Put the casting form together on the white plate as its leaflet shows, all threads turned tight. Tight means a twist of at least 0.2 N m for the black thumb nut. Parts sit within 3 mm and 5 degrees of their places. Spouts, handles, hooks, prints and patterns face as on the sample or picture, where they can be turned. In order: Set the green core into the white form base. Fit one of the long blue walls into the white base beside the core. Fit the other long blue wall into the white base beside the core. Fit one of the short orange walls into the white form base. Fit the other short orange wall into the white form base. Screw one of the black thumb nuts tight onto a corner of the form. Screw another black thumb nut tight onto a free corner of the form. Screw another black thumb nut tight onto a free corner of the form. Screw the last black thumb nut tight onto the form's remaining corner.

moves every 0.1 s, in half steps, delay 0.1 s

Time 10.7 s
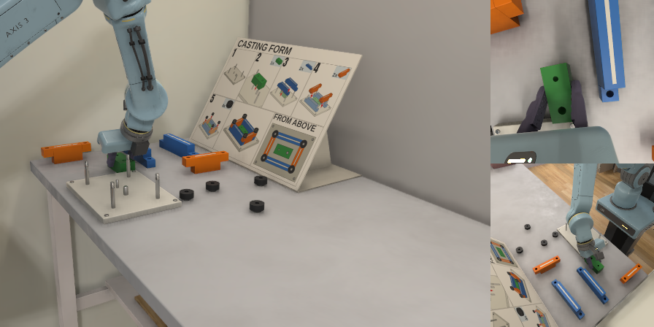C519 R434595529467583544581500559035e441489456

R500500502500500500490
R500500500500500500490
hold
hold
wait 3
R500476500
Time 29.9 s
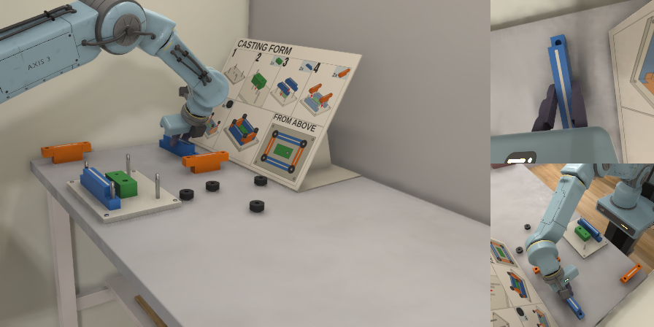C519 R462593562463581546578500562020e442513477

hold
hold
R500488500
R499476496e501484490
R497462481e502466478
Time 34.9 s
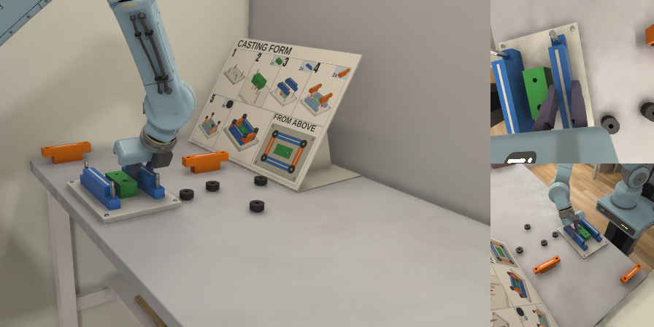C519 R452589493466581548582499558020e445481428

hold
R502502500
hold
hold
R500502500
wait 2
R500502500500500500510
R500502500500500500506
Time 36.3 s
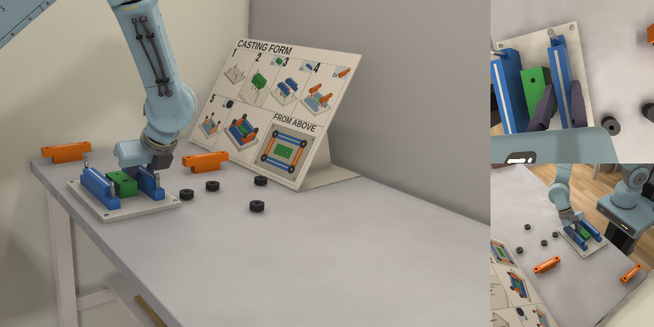C519 R452590494466581548582500558026e446482428

R502470500
R503456503500504500500
R506448508500510500500
R514456516500522500515
R524474527500536500500
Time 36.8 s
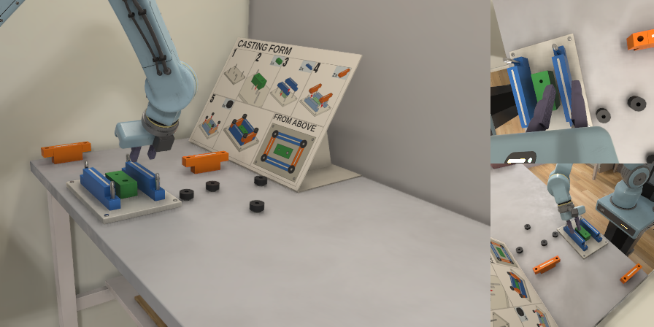C519 R454579495469581550585500553026e440476427

R534492536500548500500
R539502541500556500500
R542508544498560500500
R543510542498560500500
R543510542500562500500
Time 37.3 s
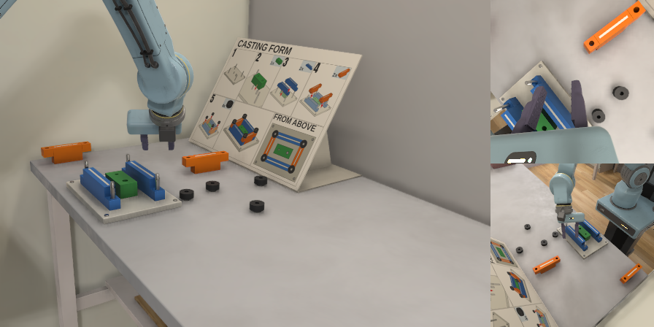C519 R463578506496581558600500507041e436474432

R541510540500562500500
R541510540500560500500
R543510542500562498500e527530515
R541510540500562500500e519528532
R541506542500562500500e506524549
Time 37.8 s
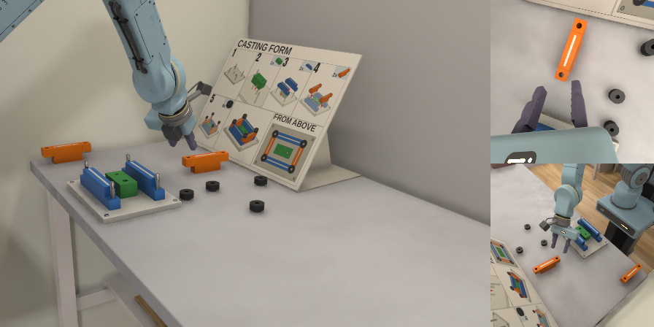C519 R475581517528581551587501451041e440479438

R538508537498558500500
R533510531499552498500
R525510525500540498500
R515508514500524500500
R509506506500512500500
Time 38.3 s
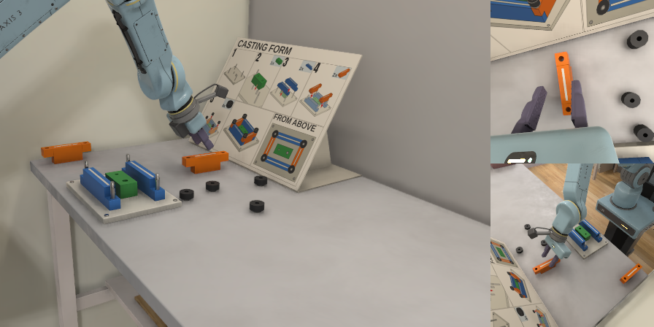C519 R483584525547582533556501417041e439485453

hold
hold
hold
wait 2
R500504502
R500512502
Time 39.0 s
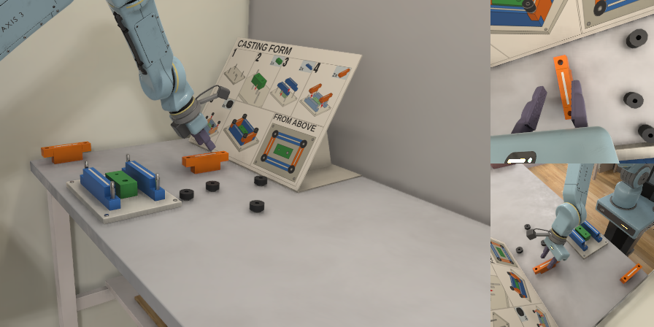C519 R484584526549582531553501415041e439486455

R499522504
R499532504
R499534504
R498530501
R498522501
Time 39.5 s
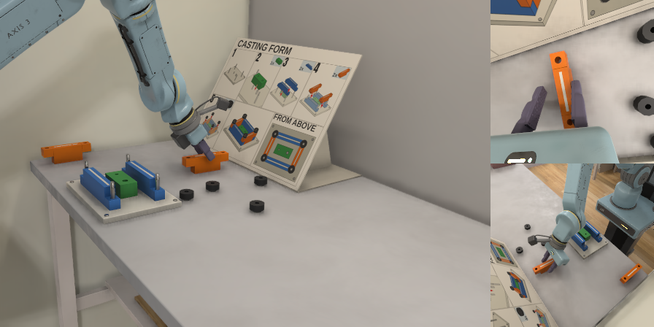C519 R484591527549582531553501415041e441490457

R500510502
R500504500
hold
hold
R500500500500500500460
hold
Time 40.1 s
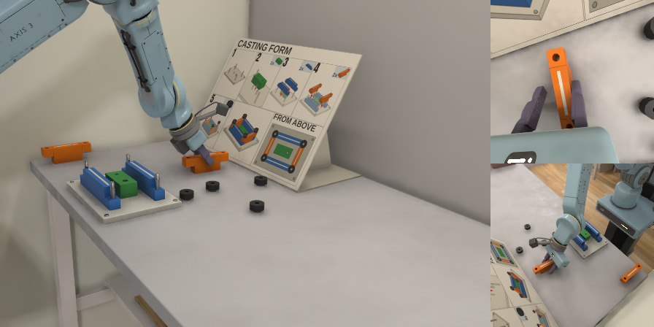C519 R483594527549582531553501415041e442492458

hold
hold
hold
hold
hold
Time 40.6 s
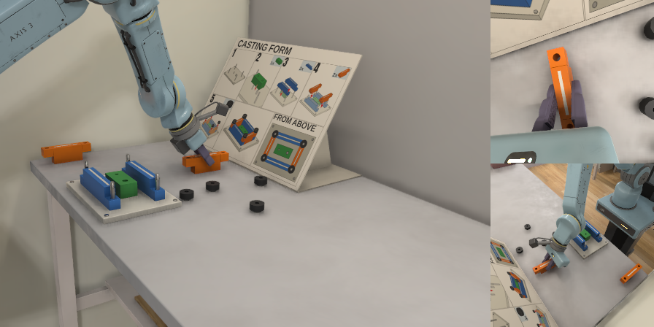C519 R483594527549582531553501415020e442492458

hold
R500490500
R496480499
R486466492e488474482
R473458485500498500500
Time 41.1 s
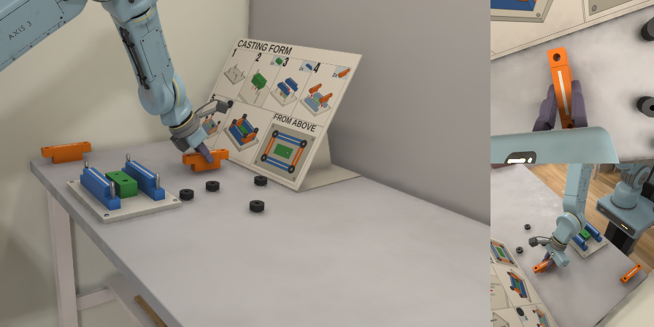C519 R483592527549582531553501415020e441490458

R452458471
R431464462500498500500
R419468454500498500500
R414472451500498500500
R414474451500498500500e457454468
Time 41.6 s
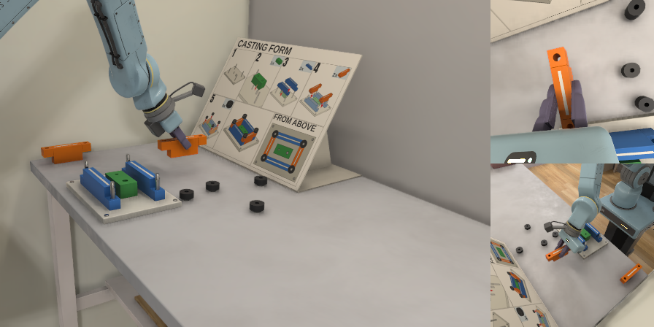C519 R468581518548581532555501416020e431477451

R414476451500498500500e455456468
R412474448500498502500e446456470
R412476450500498502500
R425486456498498500500
R437500465498498500500
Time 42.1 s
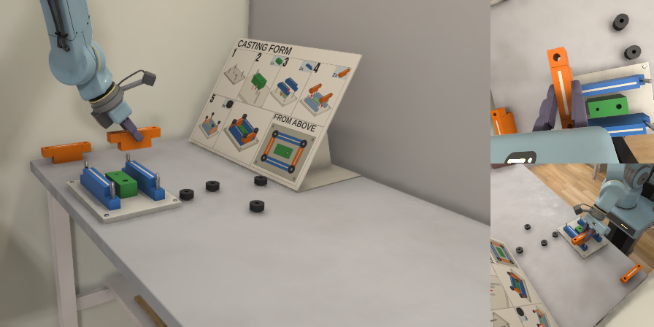C519 R444574504547582534557501418020e417464442

R457516476
R474528487
R489528495
R496520499
R500510500
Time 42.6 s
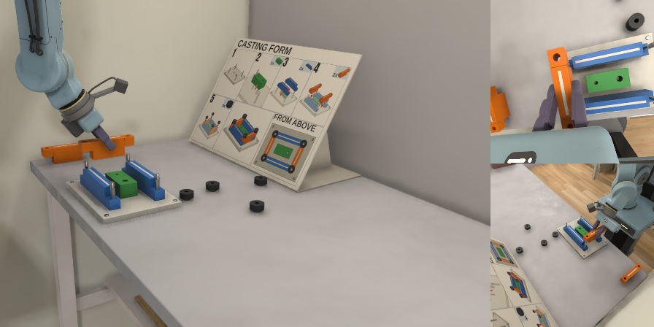C519 R434578498547582533557500418020e416464444

R502504500
hold
hold
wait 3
R500500498500498500500
R500502498
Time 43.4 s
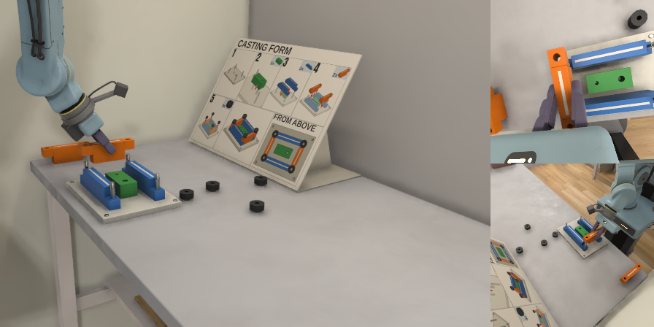C519 R434580498547582533558500418020e418465445

R499506498
R499510498
R500514498
R500516500
R500518502
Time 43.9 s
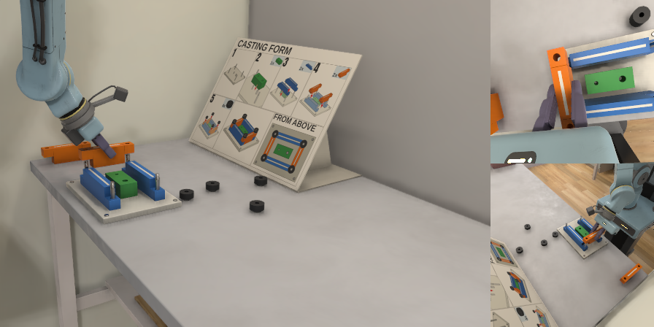C519 R434582497547582534558500419020e420467445

R500516500
R500512500
R498510500
R498506500
R500506500
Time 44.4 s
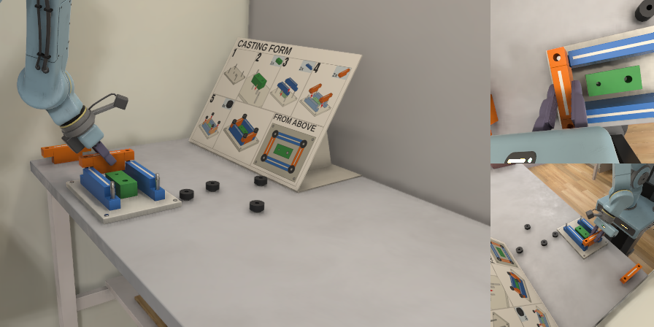C519 R434586498547582534558500419020e424470448

hold
R502502499
hold
R500500498
R500502498
R500504500
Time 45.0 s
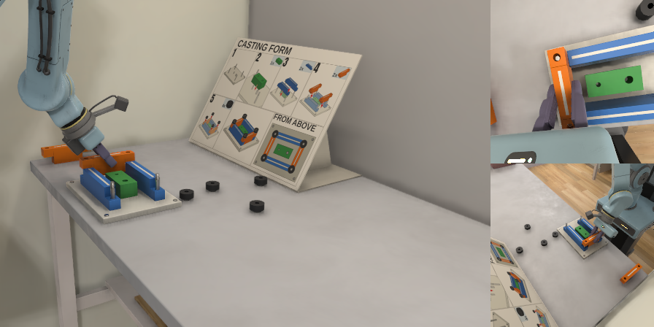C519 R434586498547582534558501418020e425471448

R500504500
hold
hold
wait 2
R500504500
R500508500e514510502
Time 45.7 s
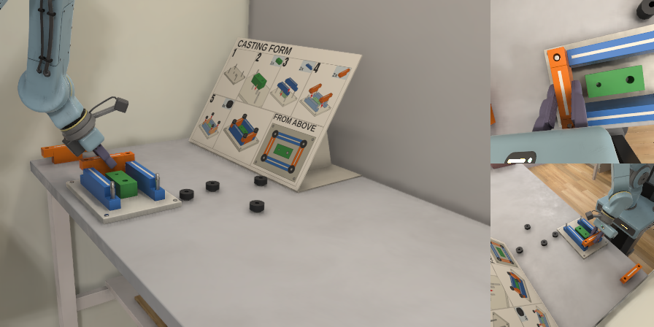C519 R434587497547582534558500418020e425471449

R500512500
R498516500
R498516500
R500512500
hold
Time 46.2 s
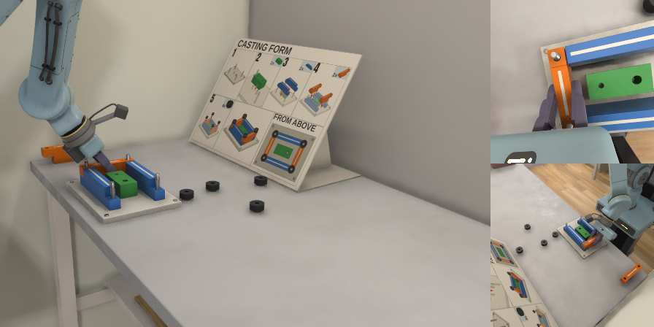C519 R434591498547582534558500419020e429475451

hold
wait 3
R500502500500500500510
R500502500500500500506
hold
hold
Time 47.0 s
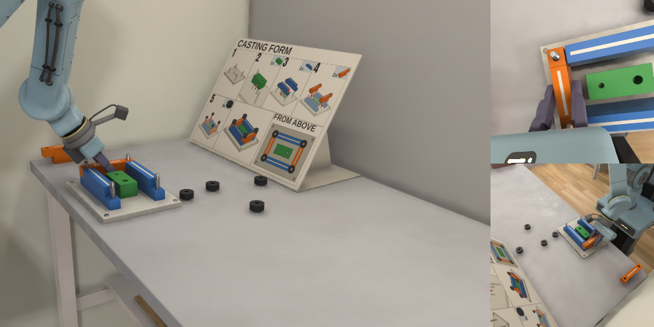C519 R434591497546582534558501419026e429475451

R500498498
R503496497
R503490497
R500482498
R498468500
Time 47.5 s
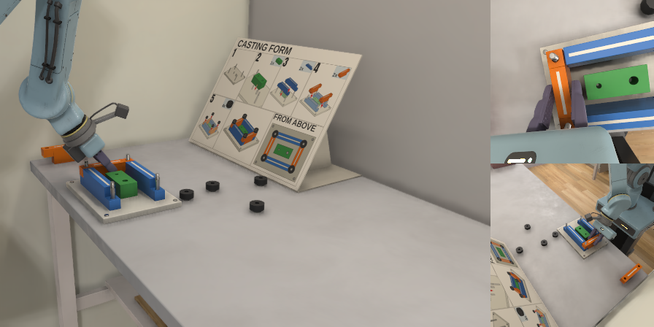C519 R434589497547582534558501419026e429474450

R500450502
R491444512501500502500
R479452526503500505500
R463472546504498507521
R449494563506498510500
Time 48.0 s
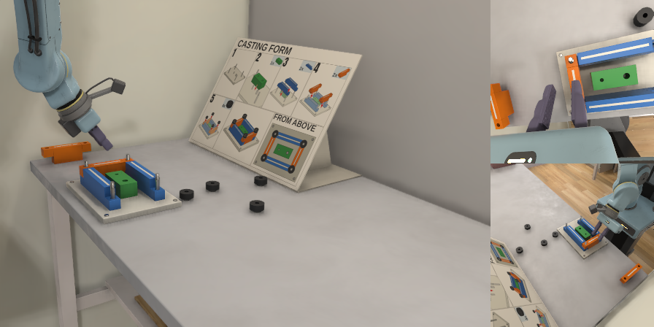C519 R431577501545582535558503419026e416464444

R439510575507500512500e502520548
R433516582507498512500e510530556
R431520583507498512500e507532562
R429520583507498512500e502534563
R437518577507498512500
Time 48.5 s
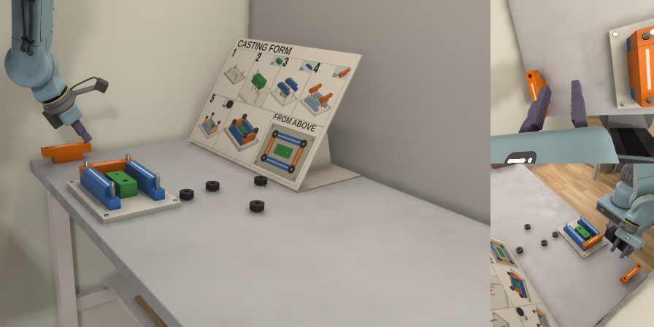C519 R413581522535584541558515420040e415469457

R446518567507498512500
R458516551506500510500
R474512530505500505500
R488508513
R497502505
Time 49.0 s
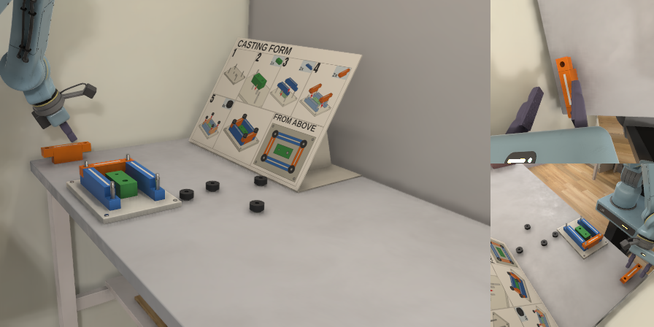C519 R401585536527585545557523421047e414477470

R500500502
hold
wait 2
R500504500
R498510500
R498522500
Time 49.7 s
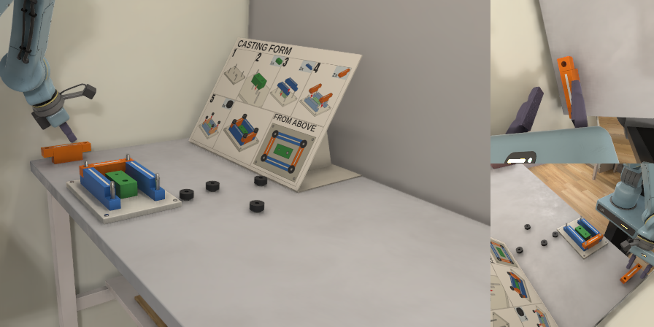C519 R401585536527585546557524421047e415478471

R498532500498500501500
R500534502e519530521
R499530504500500500500
R500520502
R498510501
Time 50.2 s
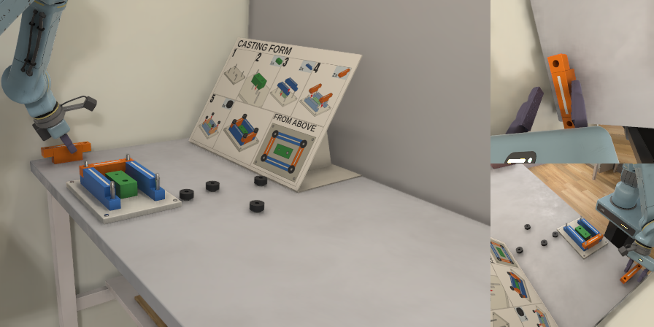C519 R401593537527585545557523421047e418484476

R498504500
R500502500
hold
R500500500500500500460
R500500500500500500460
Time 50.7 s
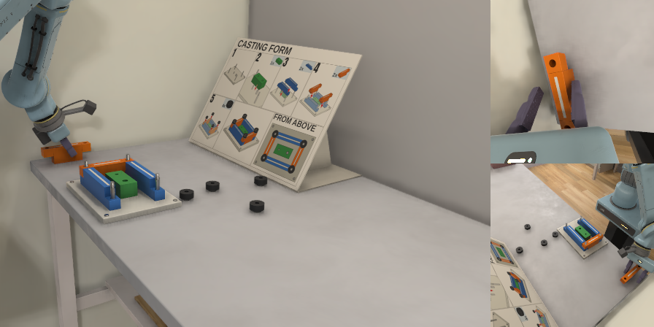C519 R400594537527585545557523421047e418485477

R500500500500500500460
R500500500500500500465
hold
hold
hold
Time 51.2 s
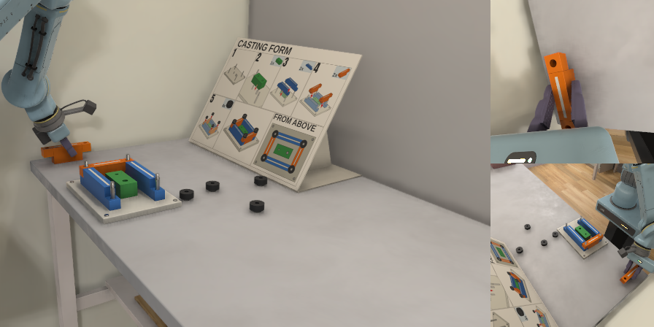C519 R400594537527585545557524421025e418485477

hold
R500500500500500500522
hold
hold
hold
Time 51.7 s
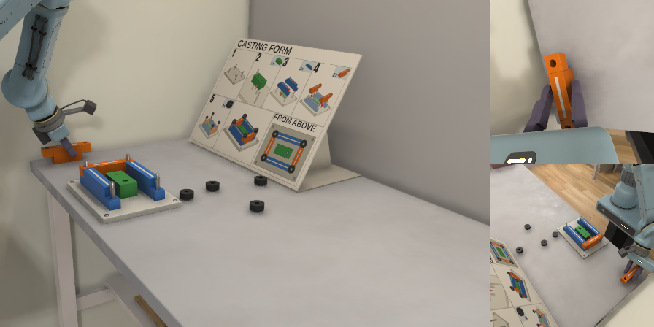C519 R400594537527585545557524421034e418485476

hold
hold
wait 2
R500492500
R500480500
R500468500
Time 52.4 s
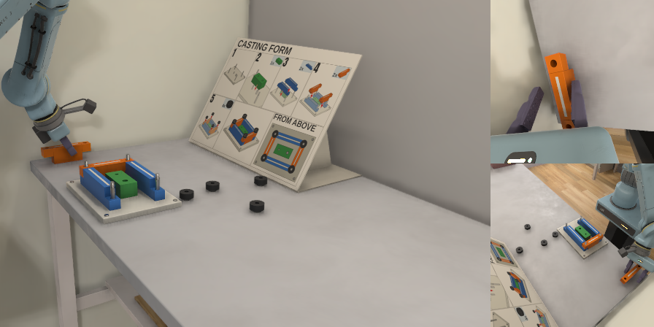C519 R400593537527585545557523421047e418485476

R500460500
R500464500
R500476500
R500486500
R500494500
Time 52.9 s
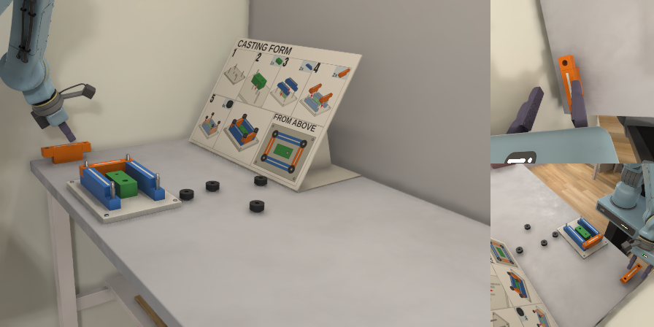C519 R400585537527585545557523421047e414478471

hold
hold
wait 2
R500506500
R502512499
R502522499
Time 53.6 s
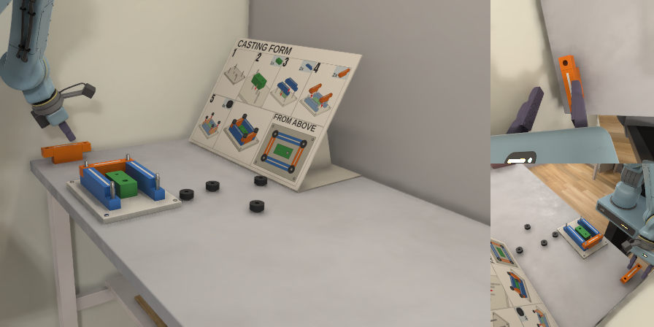C519 R400585537527585545557523421047e414477471

R502532499
R500536500e521532522
R500534502
R500524502
R498512501
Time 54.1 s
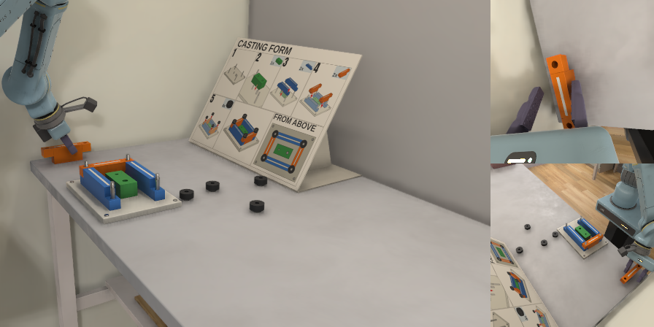C519 R401593537527585545557523421047e418484475

R500504500
hold
hold
R500500500500500498460
R500500500500498498460
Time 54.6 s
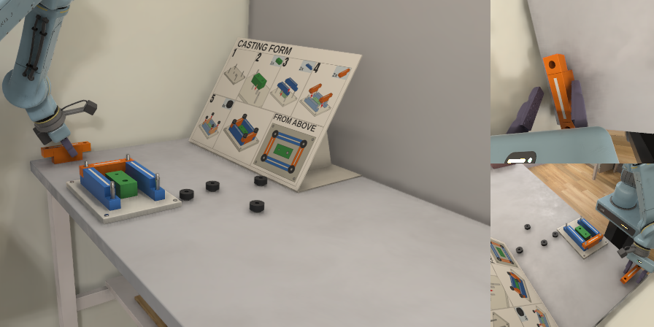C519 R401594537527585545557524421047e418485477

R500500500500500500460
R500500500500500500462
R500500500500500500500
hold
R500500500
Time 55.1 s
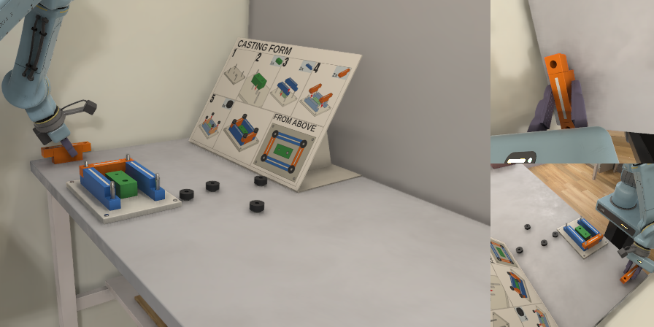C519 R400594537527585545557523422025e418485477

hold
hold
hold
R500500500500500500522
hold
hold
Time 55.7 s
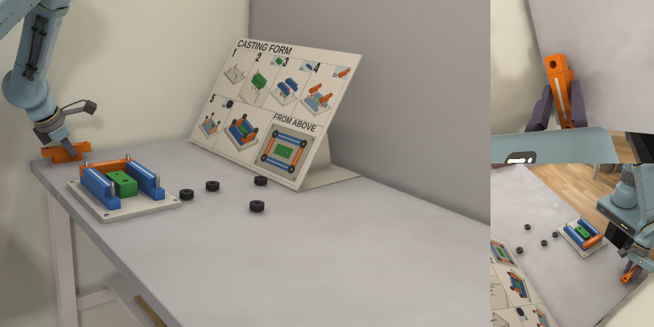C519 R400594537527585545557523422033e418485477

hold
hold
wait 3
R500492500
R500478500
R500466500
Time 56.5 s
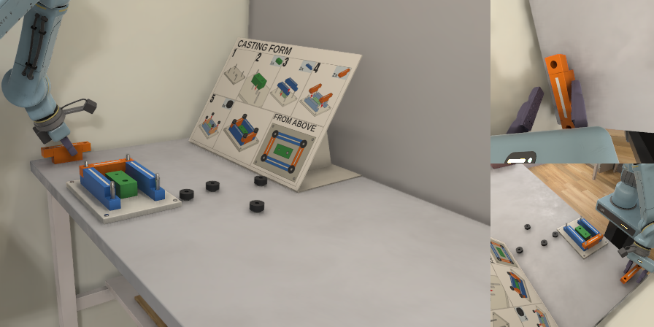C519 R400593537527585545557523422047e418485476

R500460500
R500464500
R500476500
R500488502
hold
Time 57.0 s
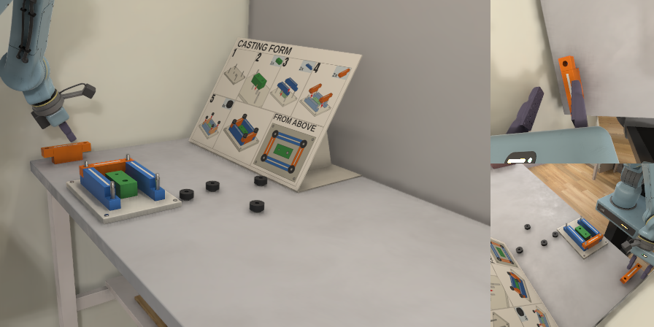C519 R401584537527585545557523422047e414478471

R500498500
hold
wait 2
R500506498
R500512498
R500522498
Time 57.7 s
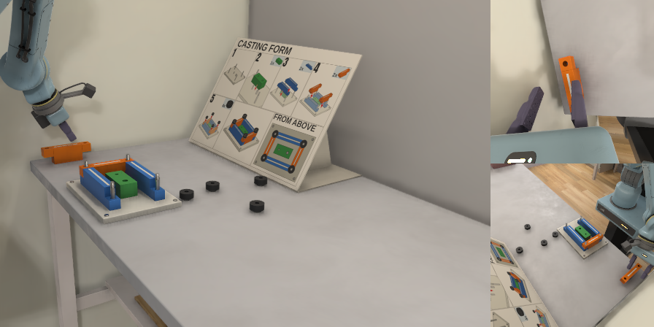C519 R401585537527585545557523422047e414477471

R500532498
R500538498e524532521
R500534500
R500522502
R497512503
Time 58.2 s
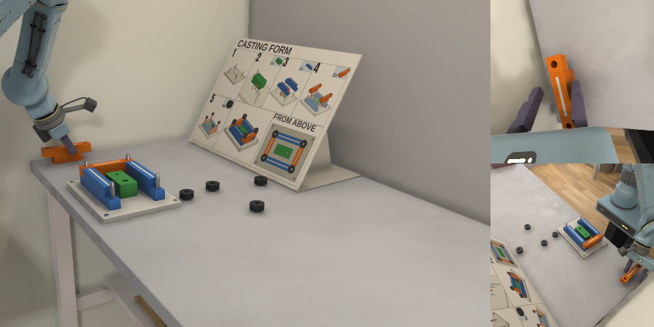C519 R401593536527585545557523421047e418484475

hold
hold
R500500500500500502460
R500500500500500502460
R500500500500500500460
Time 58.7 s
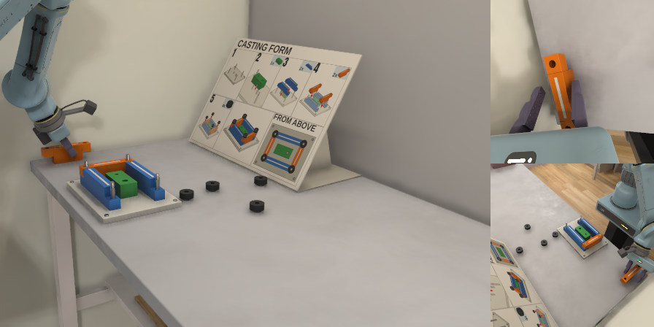C519 R400594537527585545557524422039e418485477

R500500500500500500467
hold
hold
hold
hold
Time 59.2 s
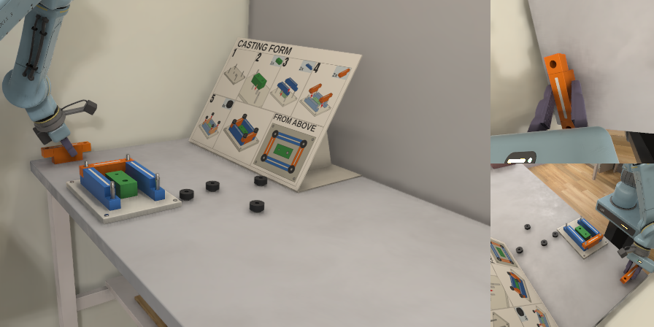C519 R400594537527585545557524422024e418485476

R500500498500500500522
hold
hold
hold
hold
hold
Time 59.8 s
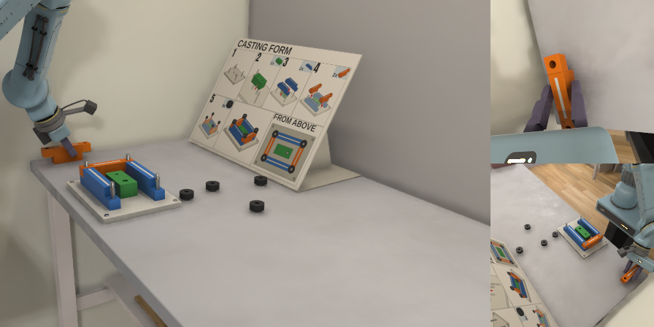C519 R400594537527585545557524422034e418485476

hold
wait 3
R500492502
R500480502
R498468500
R500460500
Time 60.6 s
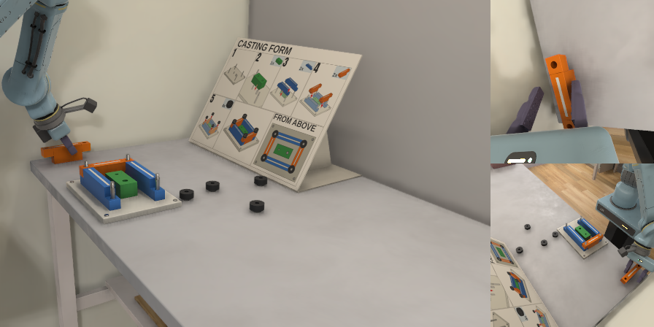C519 R400592537527585545557524422047e417483475

R500464500
R500476500
R500488500
R500494500
hold
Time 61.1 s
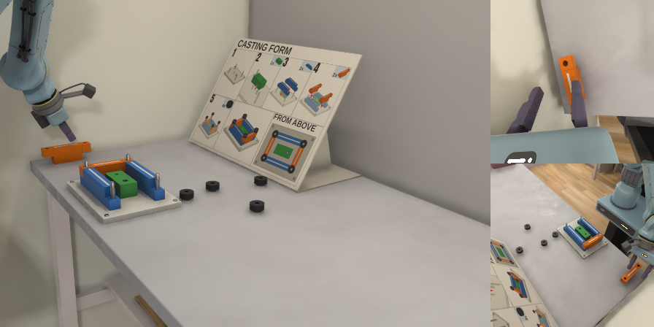C519 R400584537527585545557524422047e414477470

hold
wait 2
R502506499500498500500
R502512499500496500500
R502522499500496498500
R501532496500496498500
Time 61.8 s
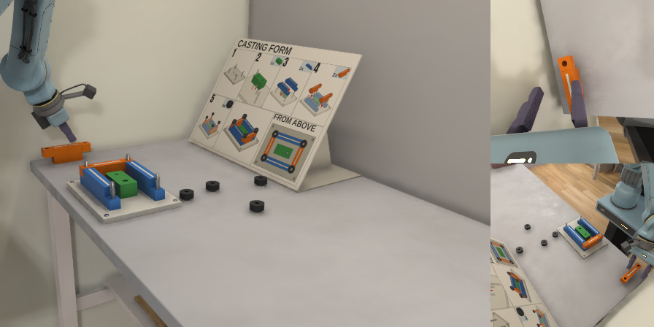C519 R401585537526585546559524422047e415478471

R500536498
R500532502e520530520
R497522503
R500514502
hold
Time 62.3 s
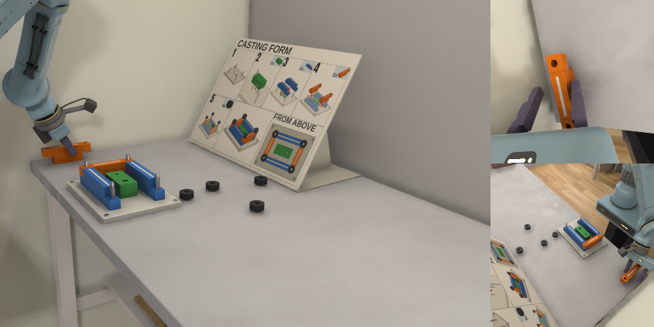C519 R400593537526585546560523424047e419485475

hold
R500500500500500500460
R500500500500500500460
R500500500500500500460
R498500500500500500465
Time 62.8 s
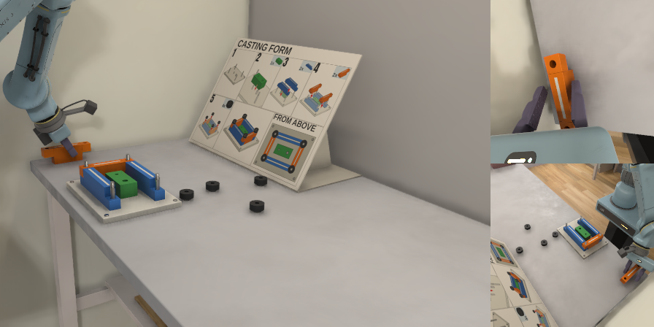C519 R401594537526585546560523424034e419485476

hold
R500500500
hold
hold
R502500499
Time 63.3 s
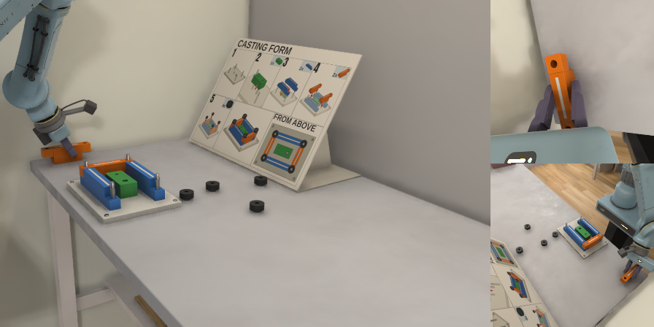C519 R400594537526585546560523424024e419485476

R503498497
R508496494
R513494491
R518496486
R520498485
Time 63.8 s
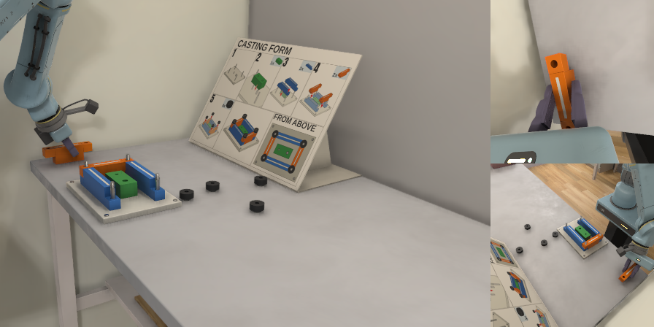C519 R402593535526585546560523424024e420484474

R516500488
R510500492
R505500497
hold
hold
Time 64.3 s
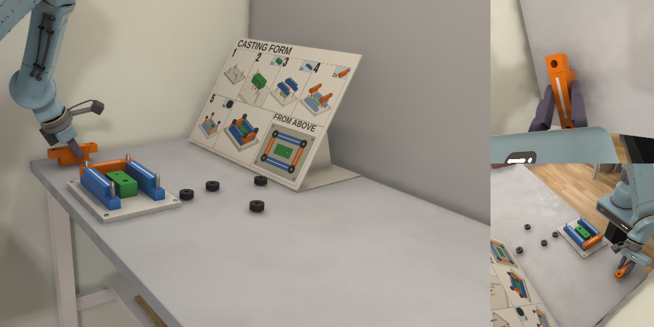C519 R406593533526585546560523424024e422483472

hold
hold
R500502500
R500504500
R500504500
R500504500500500500510
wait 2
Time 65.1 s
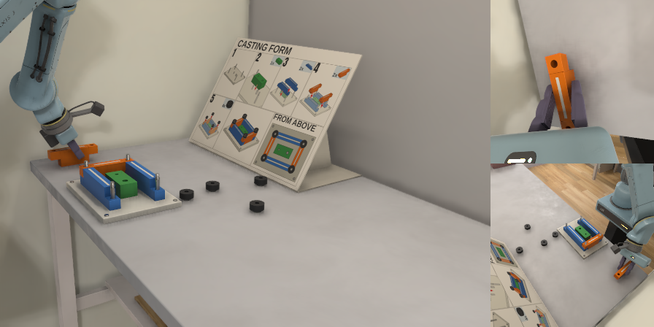C519 R406594533526585546560523423030e422484472

hold
R500500500498500500500
R499500498492500498500
R497500497486500497500
R495500497479500495500
